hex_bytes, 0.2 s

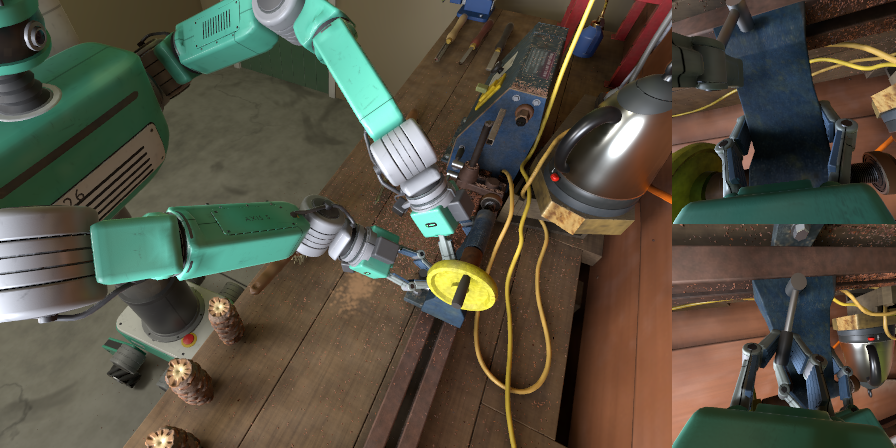R 162 550 323, 88 44 -17, 33 -34 88, 7. L 225 512 337, 58 74 -34, 49 2 87, 78. Camera 1527, 1 78 62, 100 -1 0

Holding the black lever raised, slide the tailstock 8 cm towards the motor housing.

800800800801800801B578067FF7FB7FE7F67F2260
